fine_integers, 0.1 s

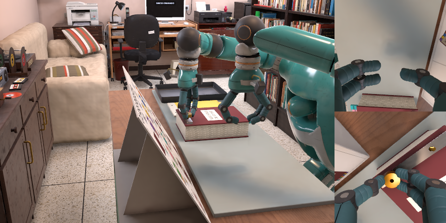R 580 7 96, 0 -1 -100, -65 -76 1, 15, tips 0 -16 145, 12 16 145, -12 16 146. L 509 248 147, -1 0 -100, 100 -9 -1, 27, tips 0 23 129, 12 -21 130, -12 -21 130. Base. Camera 932 1011 488, -26 -90 -34, -96 27 0
58005,695,9644,29388,-10927,33,1495,0,-1594,14450,1151,1613,14543,-1151,1608,14602,50921,24773,14698,-23127,-21105,86,2746,0,2308,12946,1151,-2148,13046,-1152,-2148,13046,0,0,0

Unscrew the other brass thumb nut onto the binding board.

58005,695,10044,29383,-10955,33,14,0,459,13461,1152,16,13939,-1152,-118,13898,50925,24776,14684,-23125,-21104,90,2777,0,2314,12936,1152,-2231,13070,-1151,-2231,13070,1,-3,0
